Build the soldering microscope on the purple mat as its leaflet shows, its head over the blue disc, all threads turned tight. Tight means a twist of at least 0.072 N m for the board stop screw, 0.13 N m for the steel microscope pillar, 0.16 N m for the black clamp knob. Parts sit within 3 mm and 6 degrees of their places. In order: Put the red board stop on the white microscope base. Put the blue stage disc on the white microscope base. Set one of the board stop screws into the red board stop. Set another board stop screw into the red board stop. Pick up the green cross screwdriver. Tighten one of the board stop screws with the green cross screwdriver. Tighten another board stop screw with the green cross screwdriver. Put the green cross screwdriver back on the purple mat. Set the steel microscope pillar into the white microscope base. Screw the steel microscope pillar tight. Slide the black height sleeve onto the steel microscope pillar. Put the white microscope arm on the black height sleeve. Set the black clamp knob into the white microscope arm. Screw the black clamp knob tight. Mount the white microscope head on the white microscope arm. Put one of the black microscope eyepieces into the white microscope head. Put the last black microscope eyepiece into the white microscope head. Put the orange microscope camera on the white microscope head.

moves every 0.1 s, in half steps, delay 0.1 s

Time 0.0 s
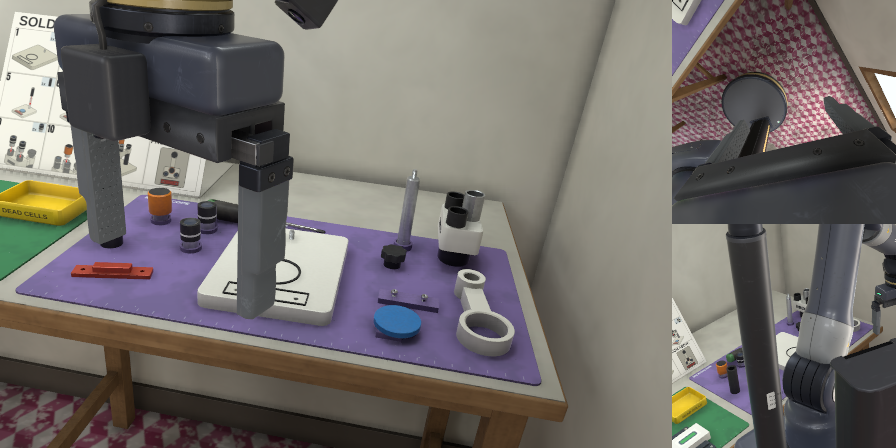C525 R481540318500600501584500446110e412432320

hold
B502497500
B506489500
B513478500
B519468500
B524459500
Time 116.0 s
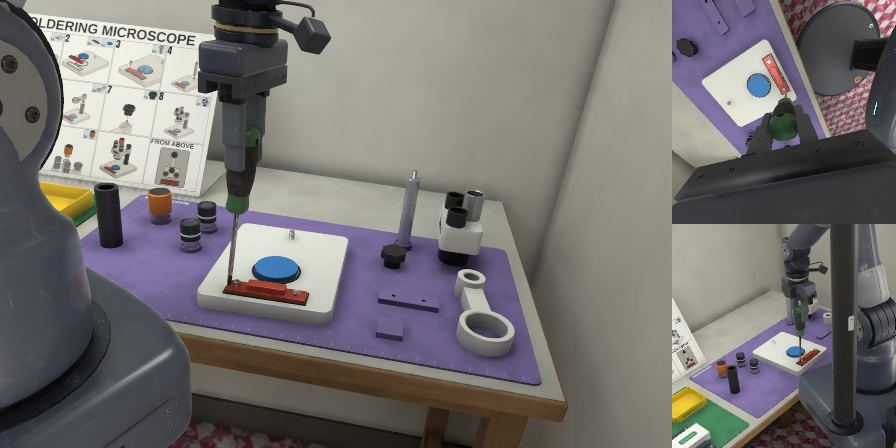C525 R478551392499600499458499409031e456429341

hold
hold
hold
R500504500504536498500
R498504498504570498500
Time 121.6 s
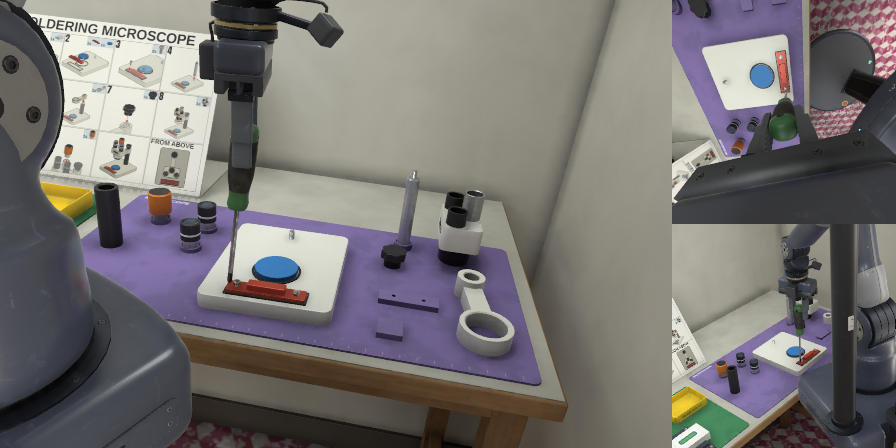C525 R478550393500600500504500400031e456429341

R500504496500548500500
R500504494500592500500
R498504494502614500500
R498504494502608500500
R498504496502570500500
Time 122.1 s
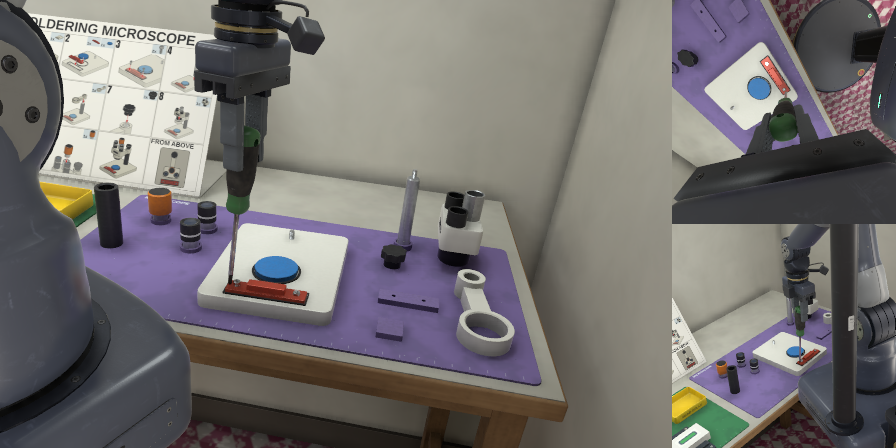C525 R478551392499600499450499413031e456429341

hold
hold
hold
R498504500502550498500
R496504498502598498500
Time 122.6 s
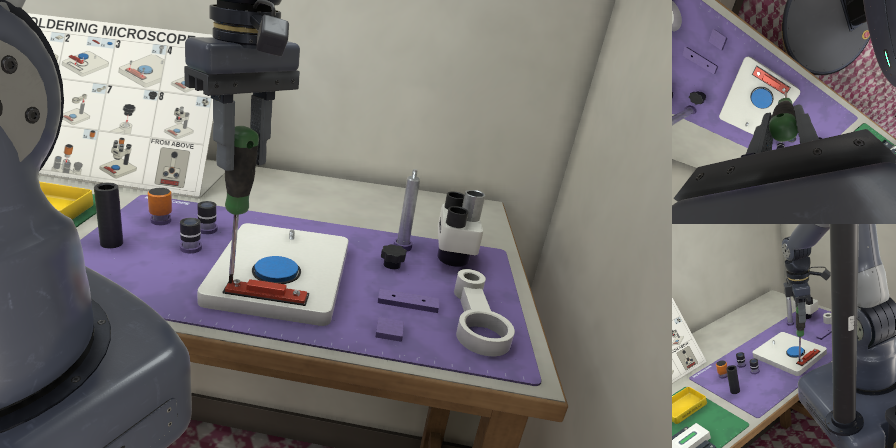C525 R478551392499600499426498432031e456429340

R496504498502616498500
R496504500502610498500
R496504498502572498500
hold
hold
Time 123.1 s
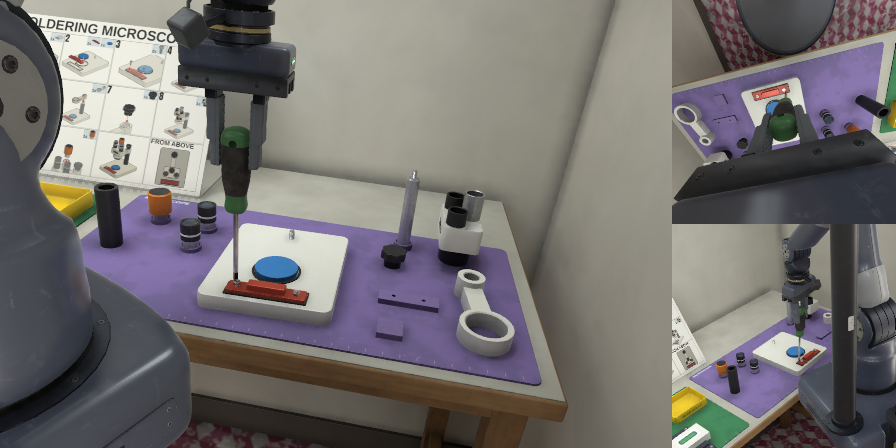C525 R476551391499600500401499511031e456429340

hold
R504496500
R504490500500494498500
R504490500500452500500
R506494502500406500500
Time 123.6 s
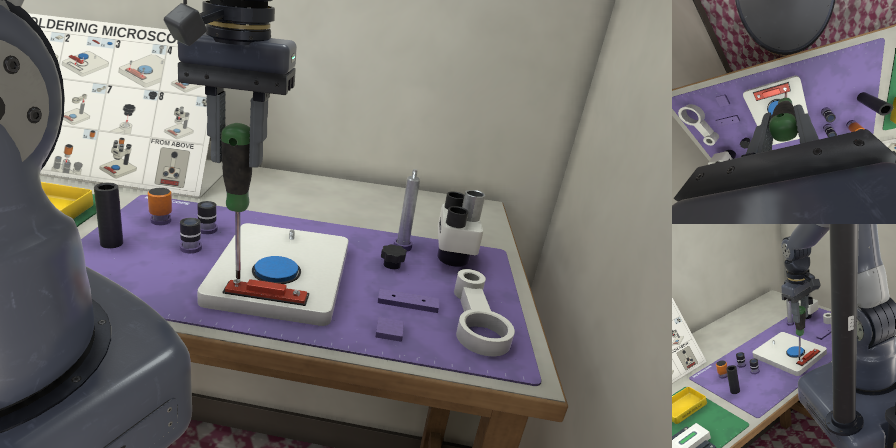C525 R477549391500600500400500506031e455428339

R508498502500386500500
R506500502500382500500
R504500504500380500500
R504498504500382500500
R502498504500382502500
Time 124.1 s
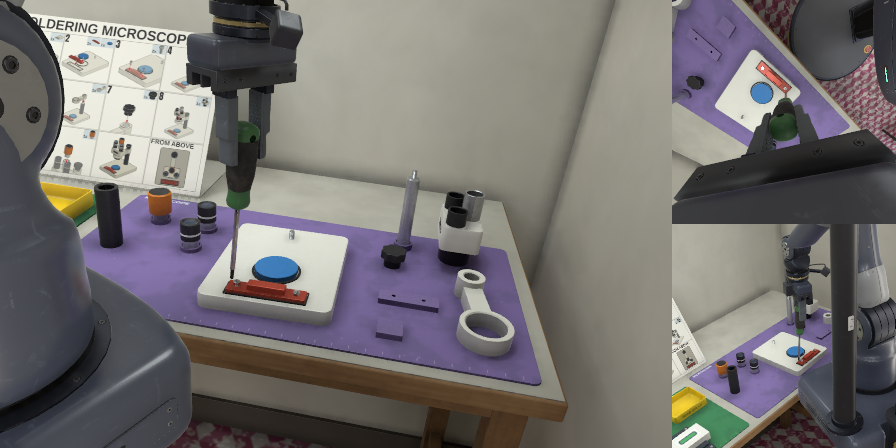C525 R478549393500600500447500415031e456428339

R500500506500382502500
R500500506500380500500
R498498506502382500500
R496498504502382500500
R496500504500380500500
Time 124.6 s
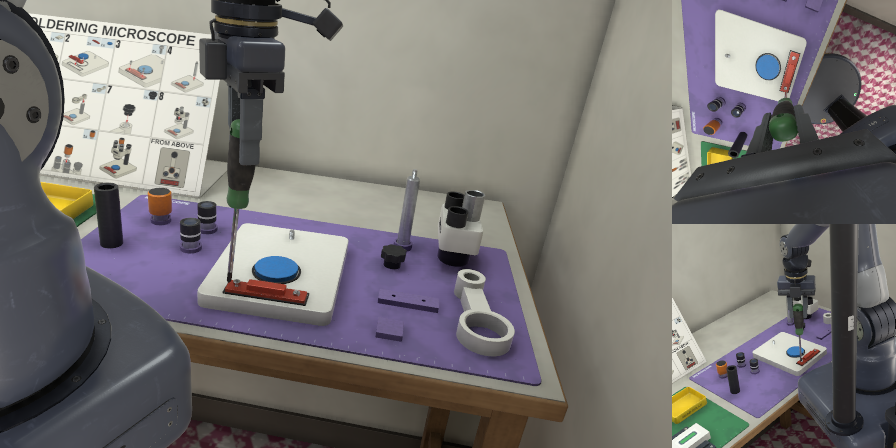C525 R478549394499600501553501415031e456429340

R496500502500380500500
R496500500500390500500
R496502498500430500500
R498506498
R500508500500496500500
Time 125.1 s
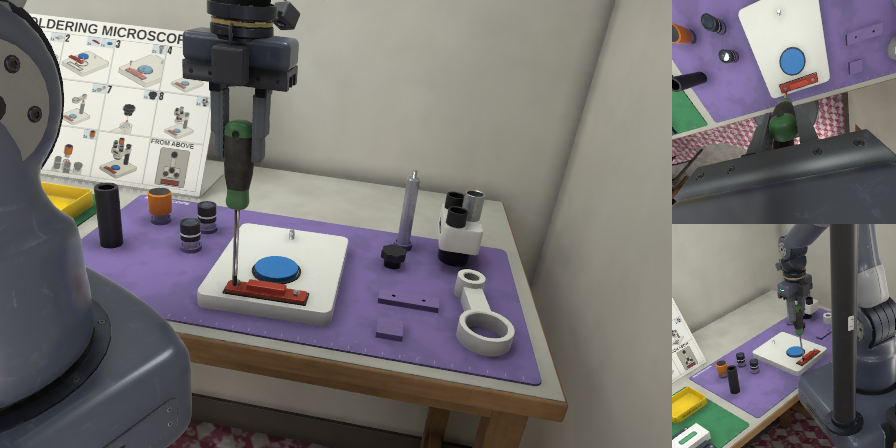C525 R477550395499600500599501486031e456429341

R502506500500508500500
R504504498500548500500
R506502496500592500500
R504504496500614500500
R504504496500610502500
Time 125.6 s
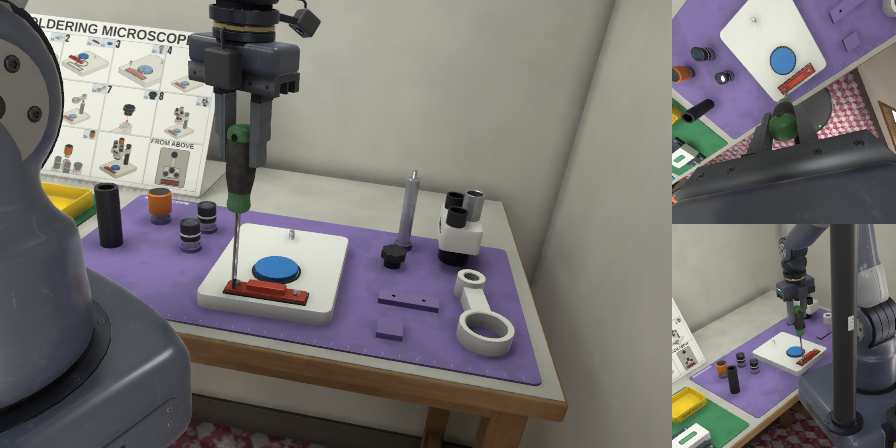C525 R478551395500600500583500445031e456429342

R502504496502572502500
hold
hold
hold
R500504498502536502500
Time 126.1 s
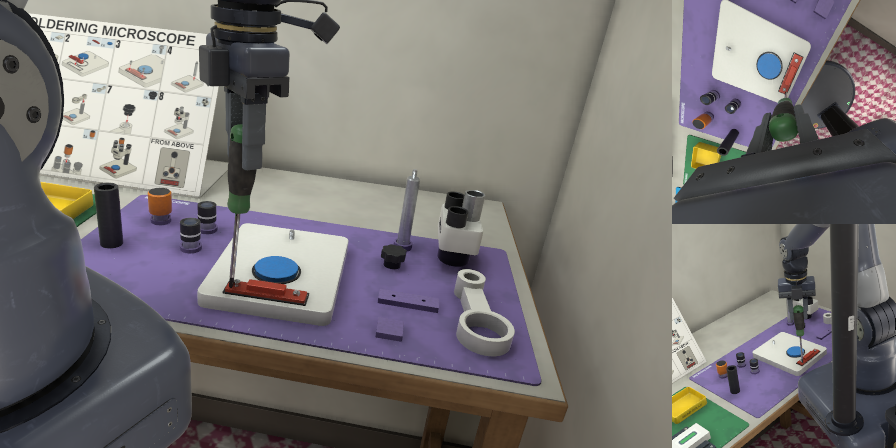C525 R478551394500600500554500416031e456429342

R500504496502570502500
R500504496502580502500
R500504496502578502500
R500504498502550502500
hold
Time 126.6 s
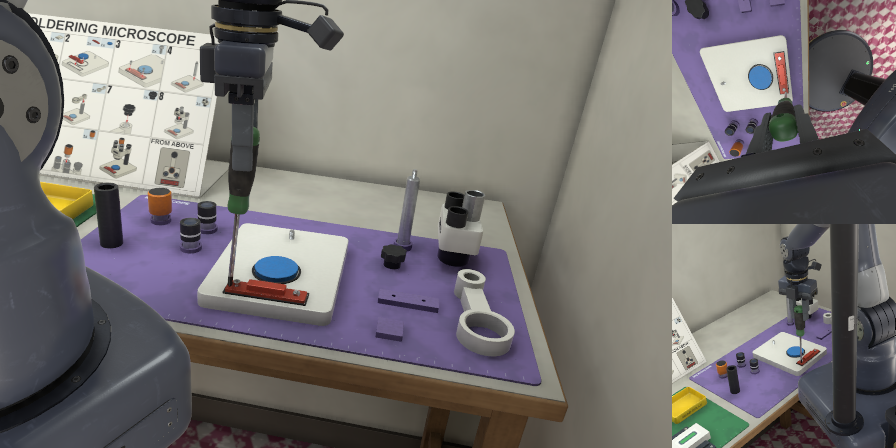C525 R478551393500600499499499400031e456429341

R500504502504504502500
hold
R498504500504510500500
R498504498502550500500
R498504496502592500500
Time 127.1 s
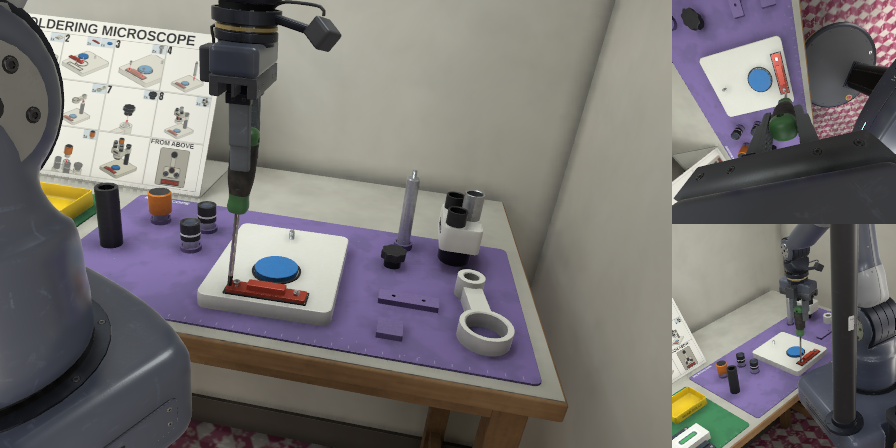C525 R478551393500600499489499401031e456429341

R498504496504614500500
R498504496504610500500
R498504496502568500500
R500504500502528500500
hold
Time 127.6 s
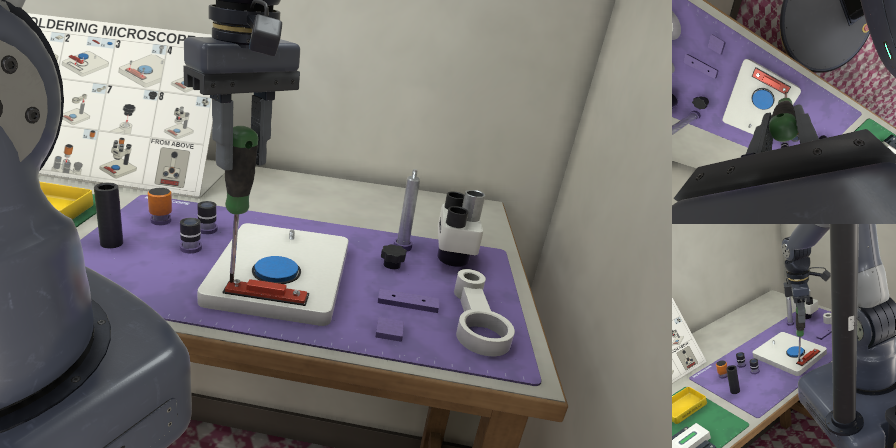C525 R478551392499600499421499438031e456429340

hold
R500496500
R502490500502494500500
R502490500502456500500
R504494504500418500500
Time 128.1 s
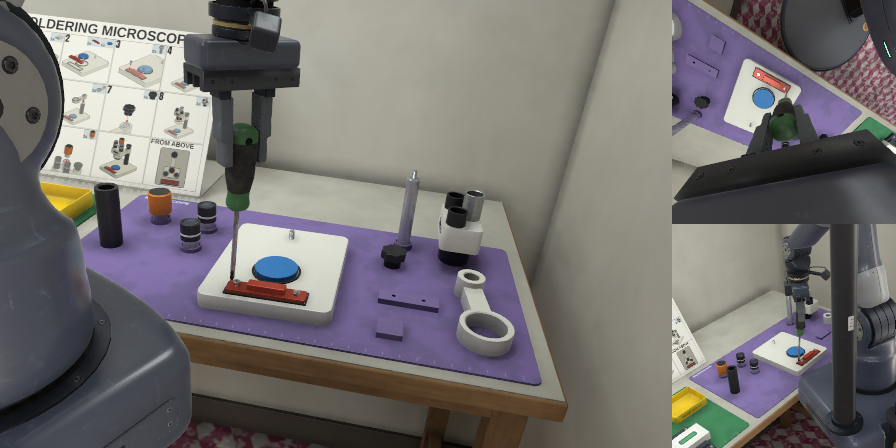C525 R478549392499600500424499435031e456429339

R502498504500400500500
R502500506500396500500
R502500504500398500500
R500498504500396500500
R498498504500396500500
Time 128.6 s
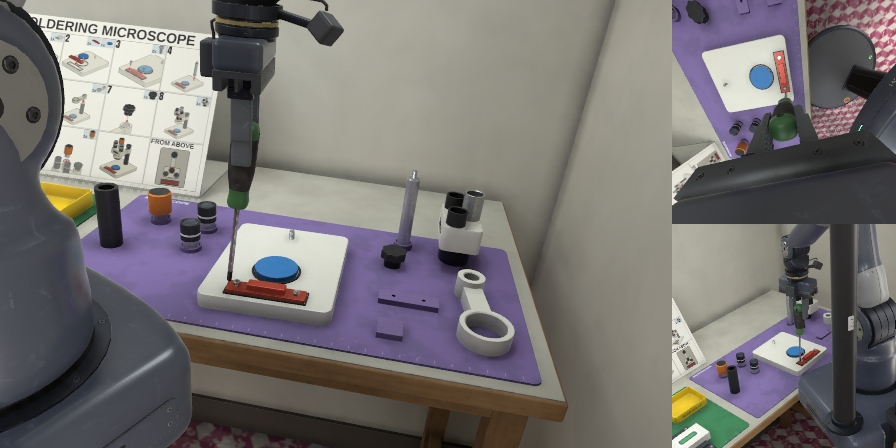C525 R478549393499600500508500400031e456429340

R498500504500402500500
R498504502500438500500
R500508500
R500508498
R502506498500508500500
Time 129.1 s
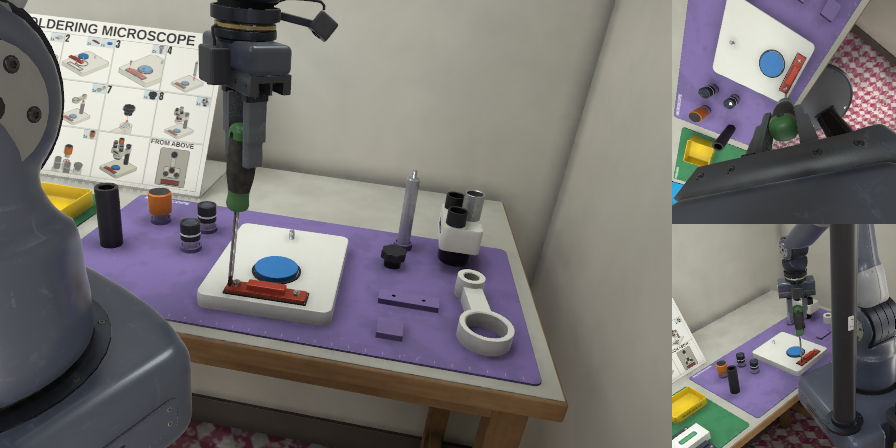C525 R478550394500600500560500420031e456429341

R502502498502548500500
R504504494502592500500
R502504494502612500500
R500504494502610500500
R500504498502570502500
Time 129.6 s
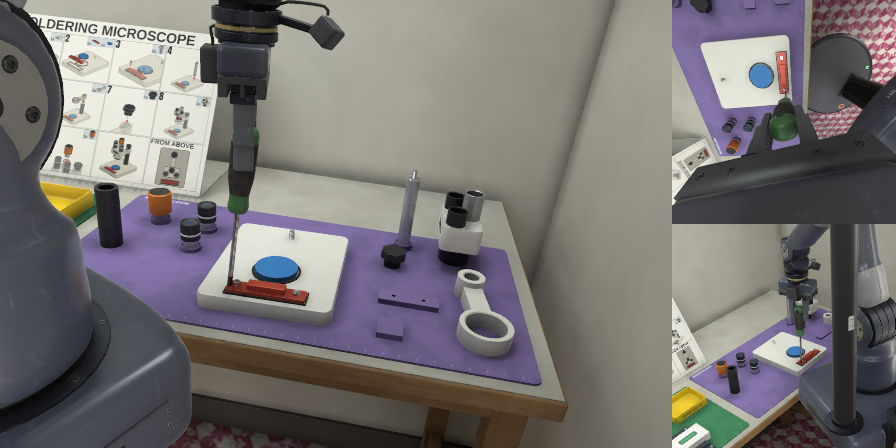C525 R478551393500600499498499400031e457429341

R500504500502526502500
hold
hold
R498504498504548500500
R498504496504596500500
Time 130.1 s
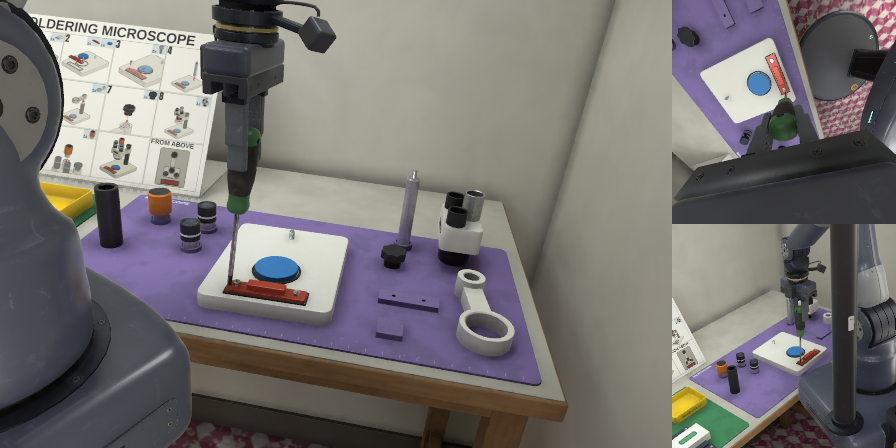C525 R478551393500600499474499403031e457429341

R496504496504618500500
R496504496502610500500
R496504496500568500500
R500504498500526500500
hold
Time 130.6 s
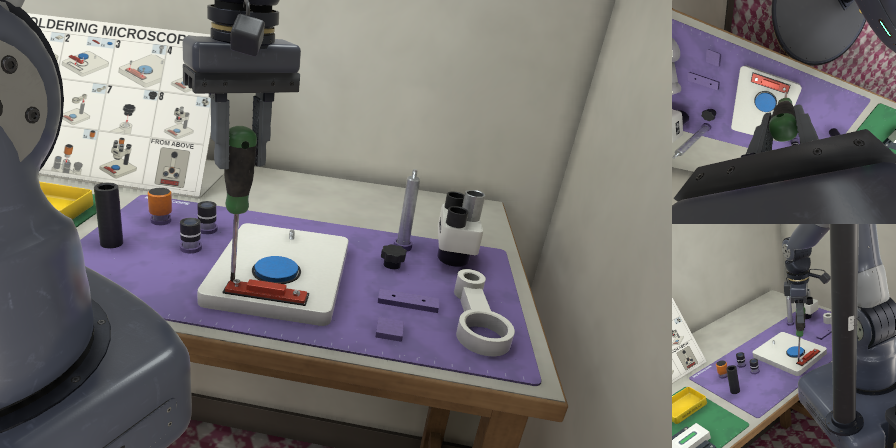C525 R477551392499600500412499453031e456429340

hold
R502496500
R502490500500494498500
R502490500500458500500
R502494502500418500500
R504498504500400500500
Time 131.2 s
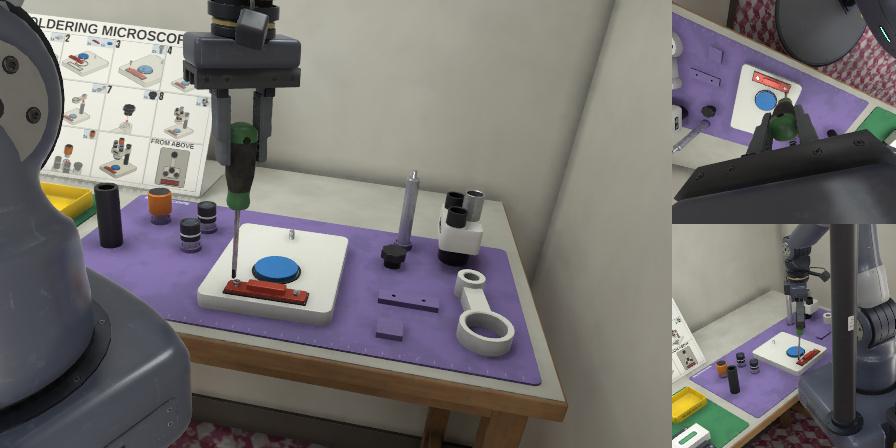C525 R478549392499600500418499442031e456428339

R504500504500396500500
R502500504500396500500
R500498506500396500500
R500498506500396500500
R500500504500404502500
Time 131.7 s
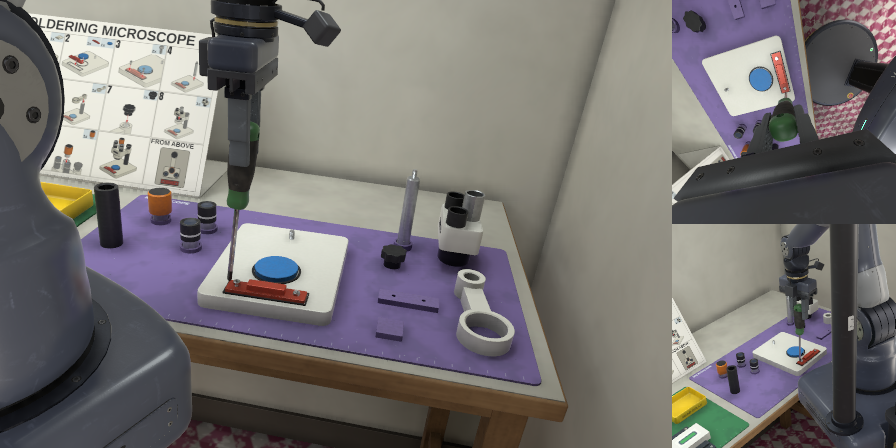C525 R478549393500600500501500400031e456429340

R498504502500438502500
R500508500
R500508498
R502506498500508500500
R502504496502548500500
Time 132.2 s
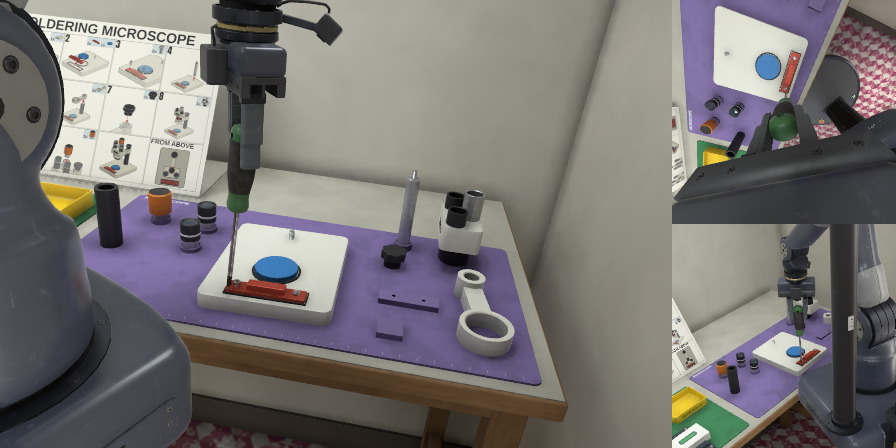C525 R478551394499600500545500411031e457429342

R502504494502592500500
R500504494502614498500
R500504496502608500500
R500504498502570500500
R500504498502528500500
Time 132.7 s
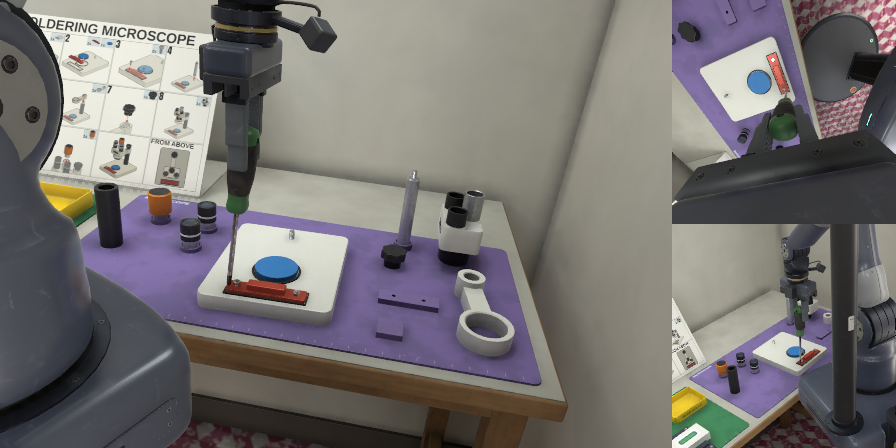C525 R478551393499600499473499404031e457429341

hold
hold
R500504500502534500500
R498504498502568500500
R498504498504582498500
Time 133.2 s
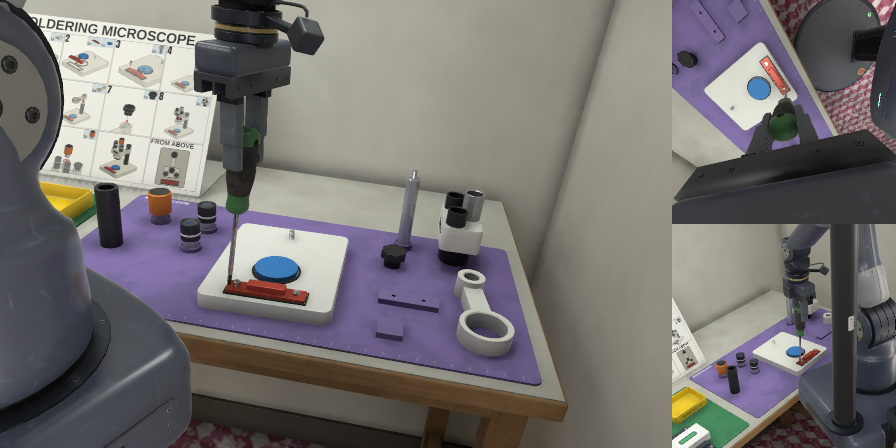C525 R478551392499600499453498412031e456429341

R498504498504576498500
R498504498502548500500
hold
hold
hold
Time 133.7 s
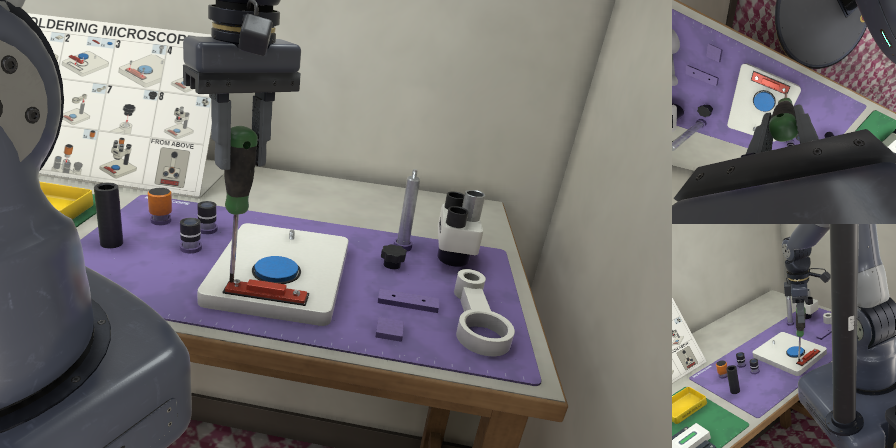C525 R478551392499600499416499446031e456429340

R502496502
R502490502502494498500
R502490500502458500500
R502496502500418500500
R504498504500400500500
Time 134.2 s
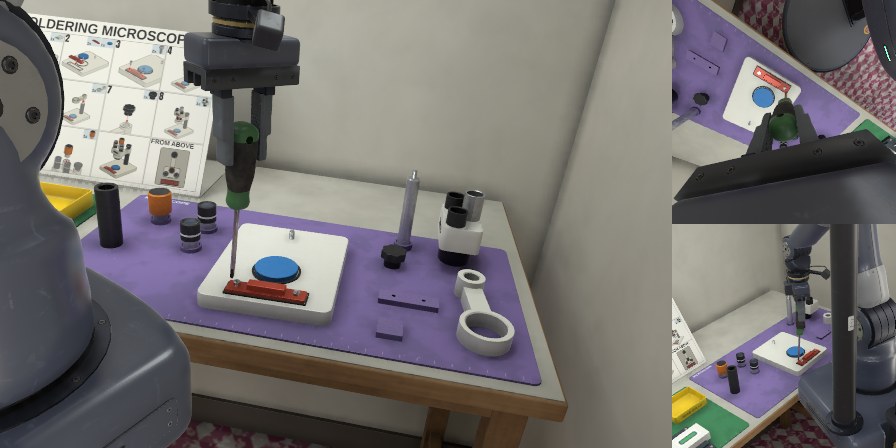C525 R478549392499600500429500429031e456428339

R502498506500396500500
R502500504500396500500
R500500504500396500500
R500498504500396500500
R498500504500402500500
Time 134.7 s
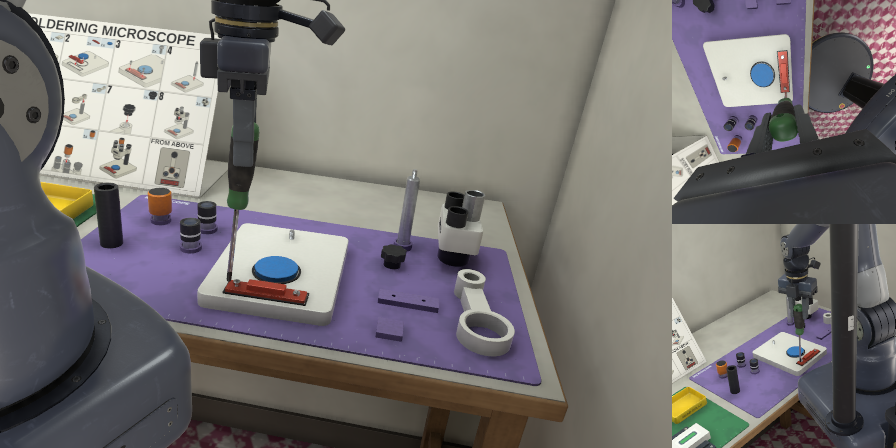C525 R478549394500600500519500402031e456429340

R498504502500440500500
R500508500500480500500
R502508500
R502506498500508500500
R502504496500548500500
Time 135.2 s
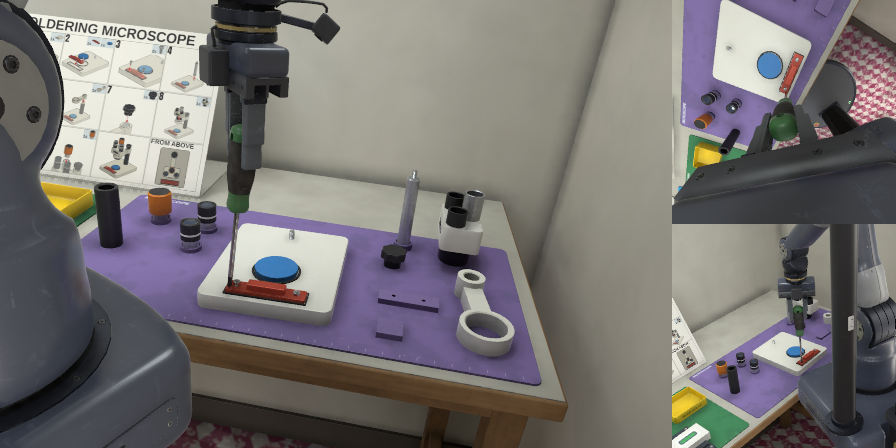C525 R478551394499600500553500415031e457429342

R502504494502592500500
R502504494502612500500
R500504494502608500500
R500504498502570500500
R500504500504528500500
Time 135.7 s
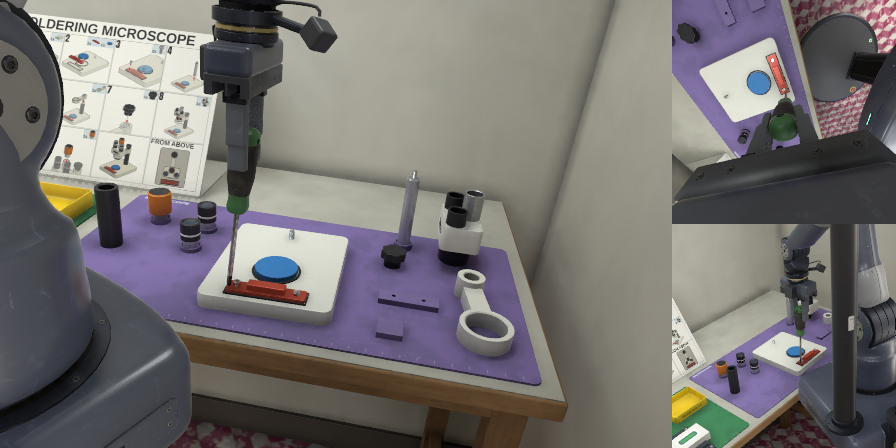C525 R478551393500600498475498403031e457429341

hold
hold
R500504500504534500500
R498504498504568500500
R498504496502582500500
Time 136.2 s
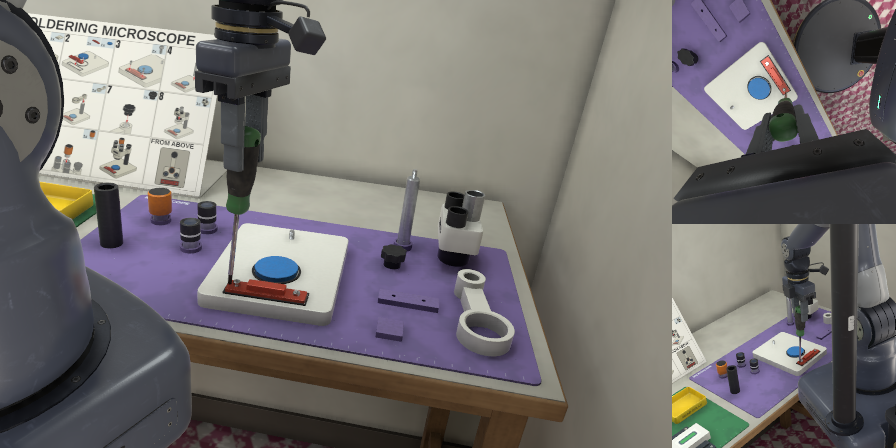C525 R478551392499600499454499411031e456429341

R498504496502576500500
R498504500502548500500
R500504500502518498500
hold
hold
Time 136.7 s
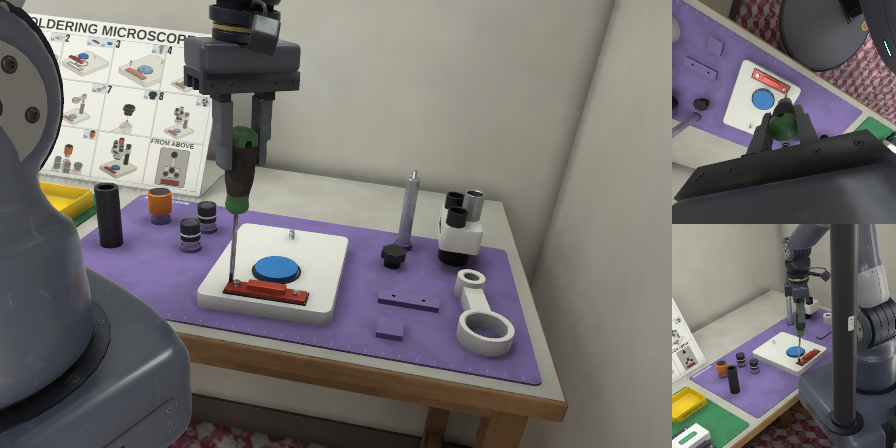C525 R478551392499600499421499439031e456429340

R496504508502502498504
R490504516
R486504520
R488504516
R494504510
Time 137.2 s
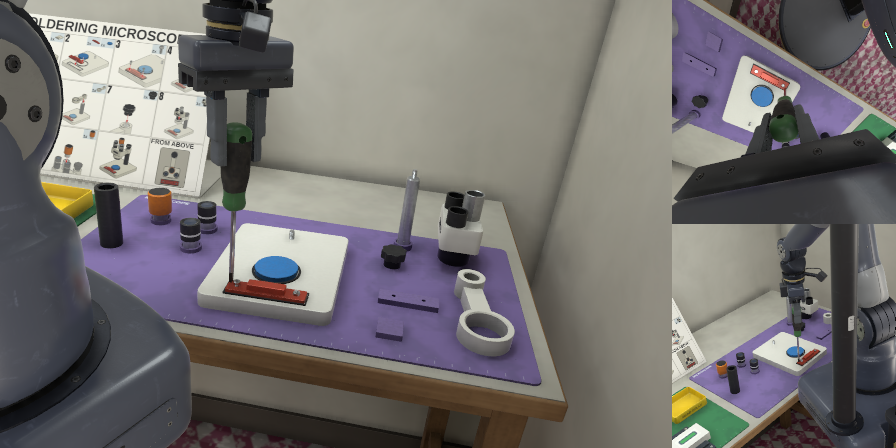C525 R475551395500600499420499440032e456429342

hold
R500504502
hold
R500504502502500500490
hold
hold
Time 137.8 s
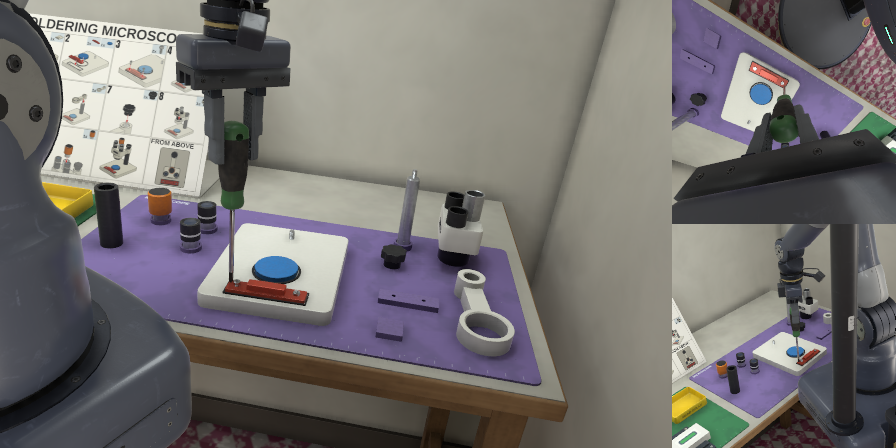C525 R475551396499600499420499439031e456429343

R502504500504500500500
hold
hold
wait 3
R500486500502488500500
R500470500502470500500
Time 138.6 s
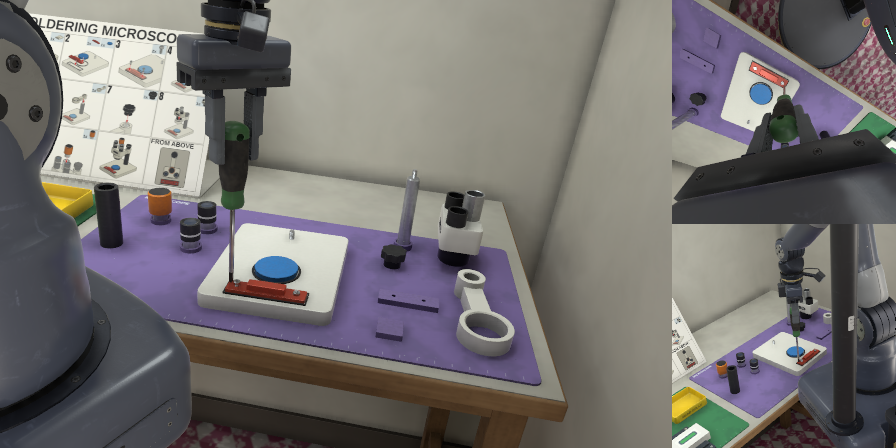C525 R475551395499600499421499439031e456429343

R500472498502440500500
R500486496500414500500
R500494496500404500500
R498496498500402500500
R498496498500398500500
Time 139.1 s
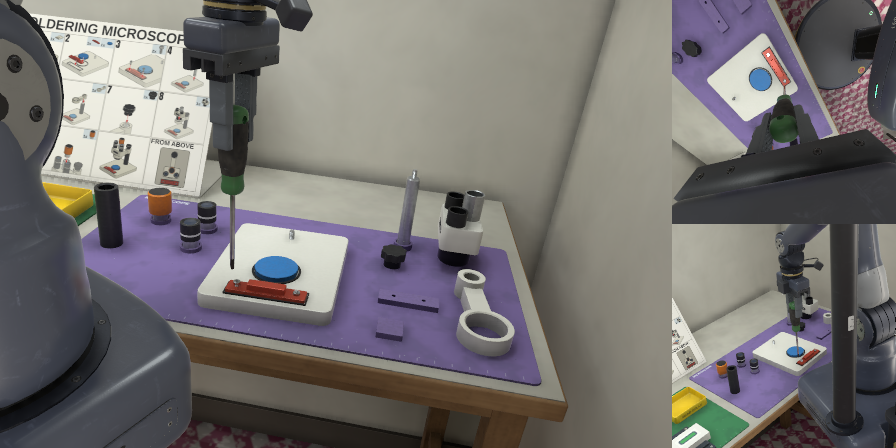C525 R475546395499600500470500405031e454428338

R498498496500398500500
R500498496500400500500
R500498496500400500500
R500498498500398500500
R498498498500398500500
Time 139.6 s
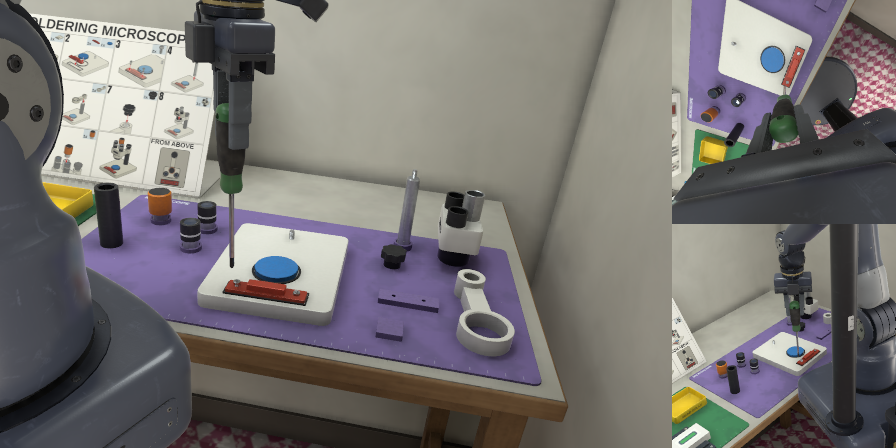C525 R474545395500600500560500420031e454428337

R498498498500400500500
R498498496500400500500
R500498496500400500500
R500498496500398500500
R500500498500398500500
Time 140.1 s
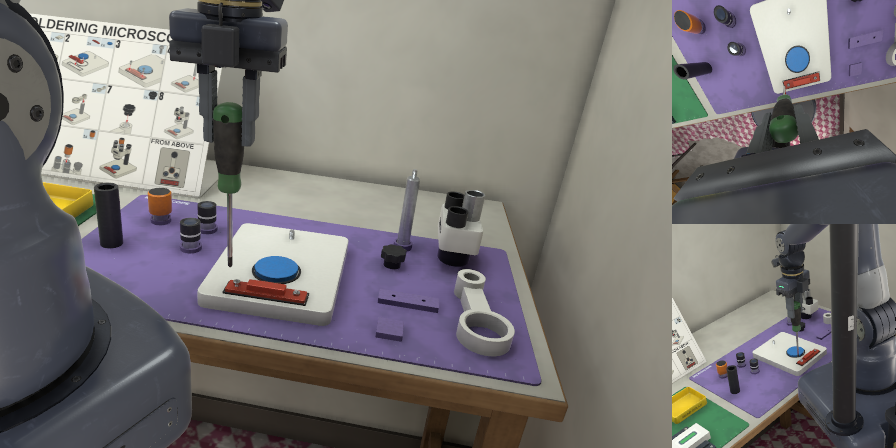C525 R474545394499600500600501502031e453428337

R498500498500400500500
R498498498500400500500
R500498496500398500500
R500498496500398500500
R498500496500398500500
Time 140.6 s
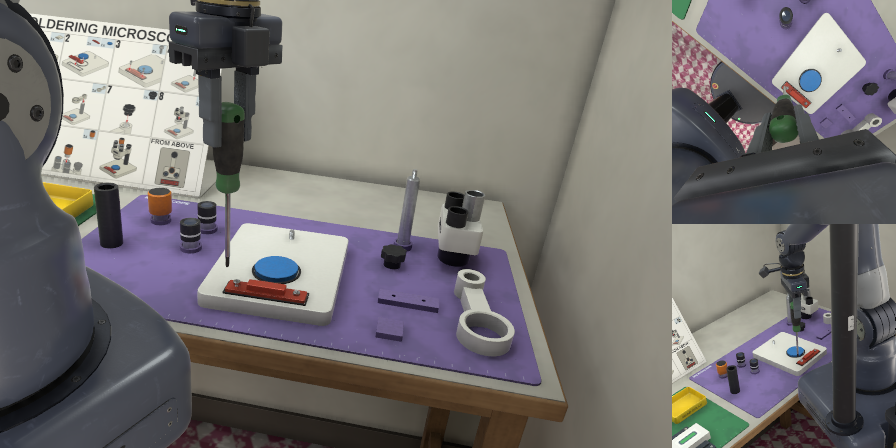C525 R473545394499600500557500582031e453428336

R498500498500400500500
R500498498502400500500
R500498498502400500500
R500498496500400500500
R498500496500402500500
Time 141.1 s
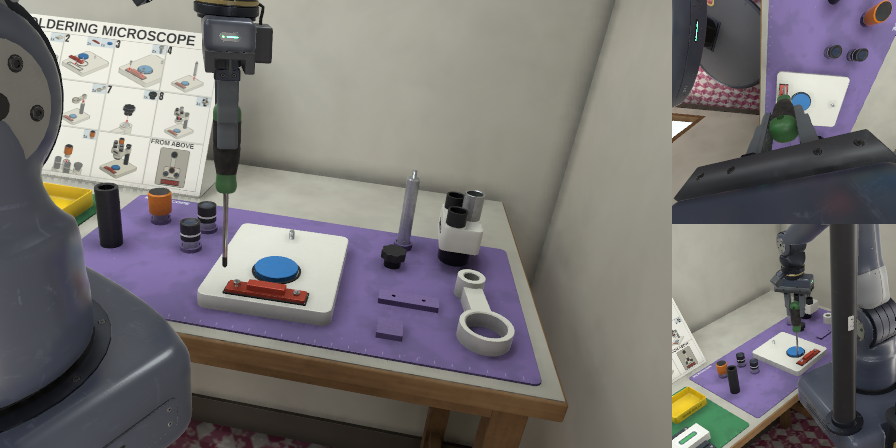C525 R473545393499600501466499594031e453428336

R498500498500414500500
R500498498500446500500
R502498498500480500500
hold
hold
